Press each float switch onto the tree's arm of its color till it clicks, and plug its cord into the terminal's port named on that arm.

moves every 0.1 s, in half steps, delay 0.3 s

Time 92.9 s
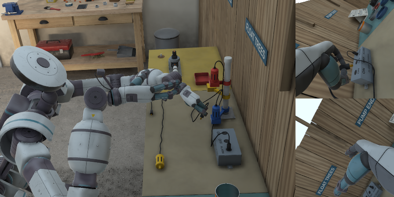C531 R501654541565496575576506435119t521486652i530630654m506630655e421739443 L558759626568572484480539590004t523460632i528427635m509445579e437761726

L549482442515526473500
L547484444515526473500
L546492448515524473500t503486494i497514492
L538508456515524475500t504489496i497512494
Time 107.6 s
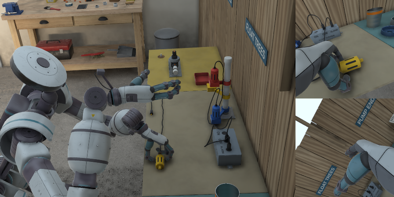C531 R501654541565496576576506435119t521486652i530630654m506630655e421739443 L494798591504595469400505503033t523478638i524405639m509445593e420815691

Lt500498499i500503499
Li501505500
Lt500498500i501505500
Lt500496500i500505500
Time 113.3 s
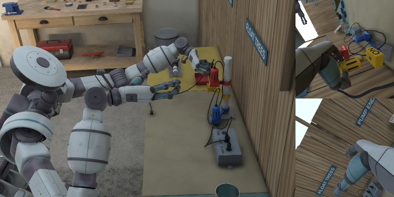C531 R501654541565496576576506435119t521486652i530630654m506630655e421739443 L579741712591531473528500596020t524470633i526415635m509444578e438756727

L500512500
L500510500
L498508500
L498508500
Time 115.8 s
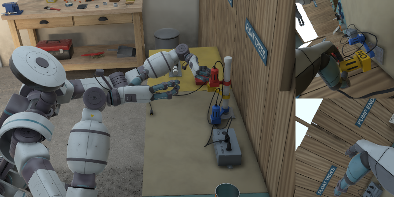C531 R500654540565496576576506435119t521486652i530630654m506630655e420739443 L579750712591531472529501596019t523468633i525415635m509444578e437761726

L506528504
L506534504
L506538506
L508544508
L510546508
L510548508
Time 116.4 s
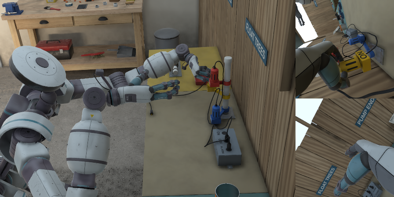C531 R500654540565496576576506435119t521486652i530630654m506630655e421739443 L579750712591531472529501596018t522468633i525415635m509444578e437761725

L510548508
L508550508
L508550508
L510552508
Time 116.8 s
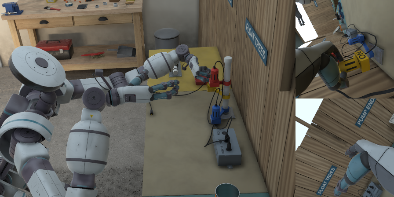C531 R500654540565496576576506435119t521486652i530630654m506630655e420739443 L579751712591531472529501596018t519468632i525415635m509444578e438761725

L510552508
L508552508
L510554508
hold
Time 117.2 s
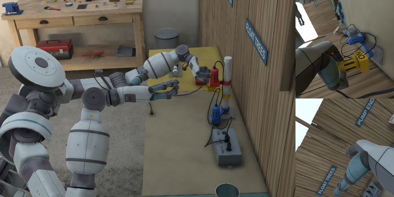C531 R500654540565496576576506435119t521486652i530630654m506630655e420739443 L579752712591531472529501596018t517467632i525414635m509444578e438761725

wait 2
L508518504502500500500
L506524504
L506518502
L502508502
L504506502
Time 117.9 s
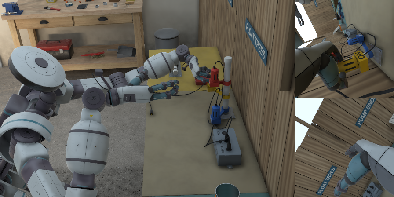C531 R500654540565496576576506435119t521486652i530630654m506630655e421739443 L579752712591532472529501596018t519468632i526415635m509444578e438761725

hold
hold
hold
L504502502
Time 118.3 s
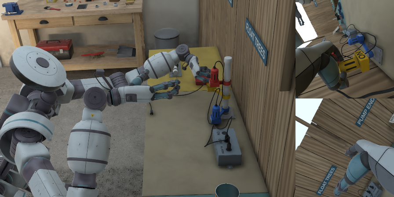C531 R501654541565496576576506435119t521486652i530630654m506630655e421739443 L579751712591531472529501596018t520468632i527415635m509444578e438761725

L504498502
hold
L502498502
hold
hold
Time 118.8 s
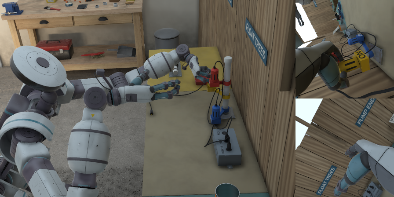C531 R501654541565496576576506435119t521486652i530630654m506630655e421739443 L579751712591531472529500596018t521468632i527415635m509444578e438761725

Lt503485495i502517494
L500498502t499500500i500501500
Lt500501500i500501500
Li500501500
L498500502t500501499i500501499
L492498502t500501499i500500499
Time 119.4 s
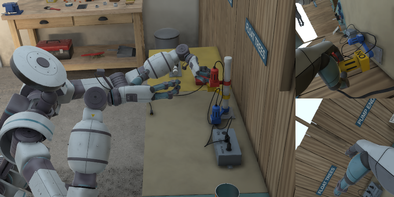C531 R501654541565496576576506435119t521486652i530630654m506630655e421739443 L579751712591531472529500596021t521469633i527412636m509444578e437761725

L476494507500498502500t500505500i499497499m500500501
L457490514498496504500t499510505i497492503m500501506
L429488521492490510500t500510507i496492505m500500507e429530555
L409492522487486517500t502504504i498496504m500500507e407534566
L413502516485482521500t502500502m500500507e407532560
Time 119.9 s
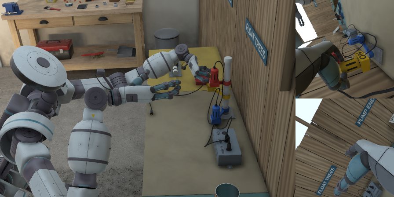C531 R501655541565496576576506435119t521486652i530630654m506630655e421739443 L576750713591532474528501596026t521473632i526410635m509444579e433764729

L430510505483480523500m500501506e418524548
L446520497481478525500t501499500m500501505
L452520496481478525500t501500500
L454522496481478525500
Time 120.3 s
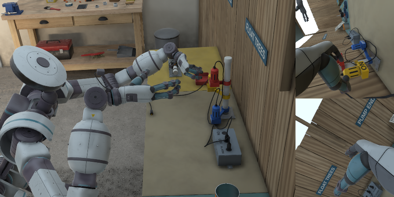C531 R501654541565496576576506435119t521486652i530630654m506630655e420739443 L559750717589541481515512598035t522479638i524404640m509445589e414770742

L454520498481478525500m500500501
L454520498481478525500
L456520498481478525500
L456520496481478525500e443478533
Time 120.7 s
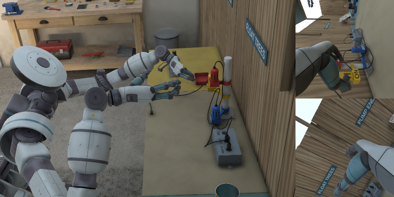C531 R501654541565496576576506435119t521486652i530630654m506630655e421739443 L549754716583555490495526596034t523479638i524404640m509446592e401771749

L456520496481476525500
L456520498483476525500
L456522498483478525500
L456520498481478525500
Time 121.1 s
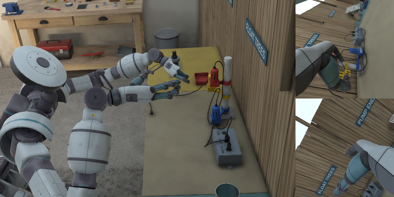C531 R501654541565496576576506435119t521486652i530630654m506630655e420739443 L539759716573569494473536590034t523479639i524404640m509446593e390766756

L456522498481478525500
L456522500481478525500
L456522500481478525500
L458520500483476525500
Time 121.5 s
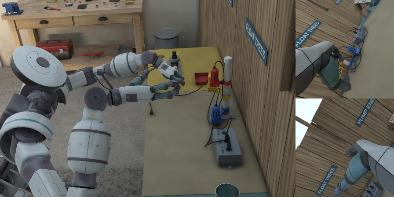C531 R501654541565496576576506435119t521486652i530630654m506630655e420739443 L529764715560580496452540578034t523479639i524404640m509446593e380760761

L458522498483476527500
L458520498481478527500
L456522500481478525500
L456522500481476525500
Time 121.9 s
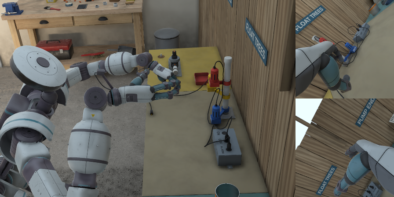C531 R501654541565496576576506435119t521486652i530630654m506630655e420739443 L518770715543590494430537561034t523479639i524404640m509446593e372752765

L456524500481476525500
L458522500481478527500
L456522500483478527500
L456522500483476525500
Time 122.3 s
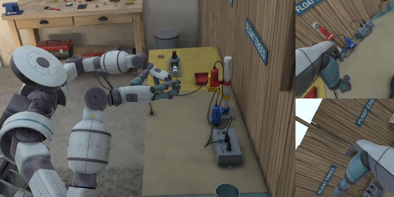C531 R501654541565496576576506435119t521486652i530630654m506630655e420739443 L509774714529595488417532545034t523479639i524404640m509446593e364744767

L456524500483476525500
L456524500481478525500
L458524502481478525500
L462522502483480525500
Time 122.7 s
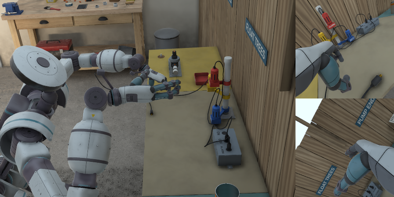C531 R501654541565496576576506435119t521486652i530630654m506630655e421739443 L498780714513597478405518524034t523479639i524404640m509446593e359734769

L464520502487482521500
L472516501489486517500
L478510501493488512500
L488506501496494508500
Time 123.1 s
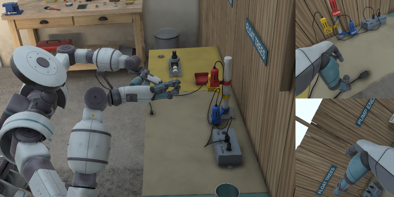C531 R501654541565496576576506435119t521486652i530630654m506630655e420739443 L490784713501595468401505510034t523479639i524404640m509446593e355725770

L496502500
hold
hold
L499508486498498500500t501498497i500502497
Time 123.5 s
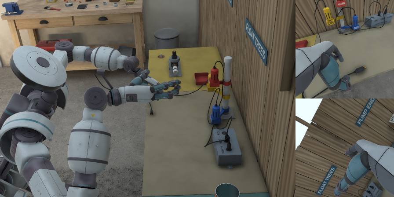C531 R501654541565496576576506435119t521486652i530630654m506630655e420739443 L486786713497593464400497502034t523479639i524404640m509446593e354722770

L497520470498496500500t501495495i501505495
L494534454500494500500t501492495i502508496
L496540448500492500500t500497497i501504498
L496542452500494500500t500499499i500503499
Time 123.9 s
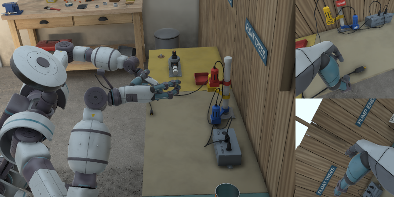C531 R501654541565496576576506435119t521486652i530630654m506630655e421739443 L486787711497593463400497502032t524478637i524406638m509446593e354724770

L496538464500496500500i500503500
L499532478t500498500
L499526486i500502500
L500522490t501488497i502510496m500500497
